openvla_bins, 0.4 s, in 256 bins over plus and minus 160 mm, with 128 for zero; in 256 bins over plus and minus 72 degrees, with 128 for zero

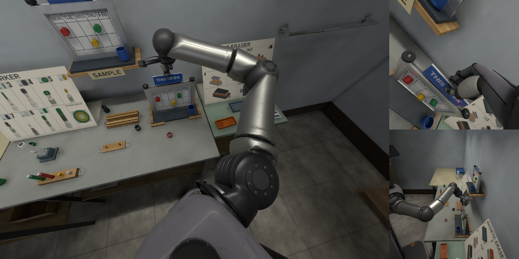R -121 -240 576, 0 52 86, -23 -83 50, 1, tips 13 31 104, 20 45 106, 5 45 106, -9 35 50. Base. Head -43 59. Camera 1411, 0 -52 -86

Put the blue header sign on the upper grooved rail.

128 128 130 130 128 127 0 128 128 128 128 128 128 128 128 128 128 128 128 128 128 128 128 128
